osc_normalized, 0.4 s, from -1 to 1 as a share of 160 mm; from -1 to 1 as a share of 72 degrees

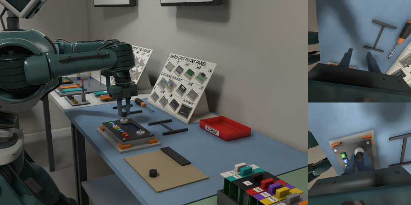R 409 131 80, 0 0 -100, 98 20 0, 23. L 402 351 130, 0 1 -100, 97 25 0, 43. Base. Camera 180 -1195 507, 25 93 -27, 96 -26 0

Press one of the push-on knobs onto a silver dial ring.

[-0.004, 0.005, -0.094, 0.000, 0.000, 0.000, 1.00, 0.000, 0.000, 0.000, 0.000, 0.000, 0.000, 0.22, 0.000, 0.000, 0.000]
